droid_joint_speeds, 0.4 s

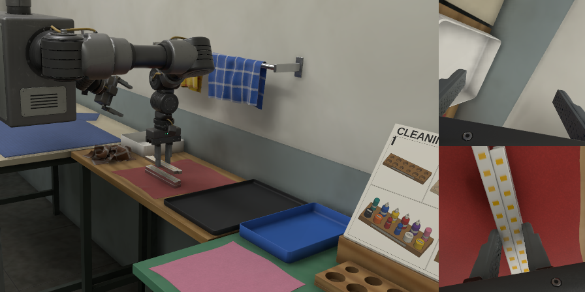R joints 91 5 -114 94 -67 -1 89, 485 -54 62, 0 0 -100, -100 1 0, 27. L joints 93 61 -121 132 -21 -70 47, 553 347 197, 86 10 -50, 46 23 85, 110. Torso joints 744. Base. Camera -409 -1453 598, 61 75 -27, 78 -62 5

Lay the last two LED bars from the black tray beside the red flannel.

[-0.07, 0.00, 0.01, -0.05, -0.01, -0.05, -0.04, 0.80, -0.03, 0.02, 0.01, 0.00, 0.08, 0.00, -0.09, 0.00, 0.003, 0.000, 0.000, 0.000]
